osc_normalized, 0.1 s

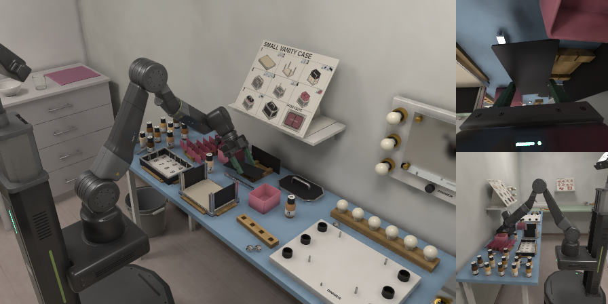R 601 -192 55, 8 -62 -78, 99 12 0, 70. Base. Camera -386 -1127 908, 60 63 -50, 73 -69 0

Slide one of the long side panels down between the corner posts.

[-0.080, -0.020, 0.056, -0.031, 0.001, 0.001, -0.16, 0.000, 0.000, 0.000]
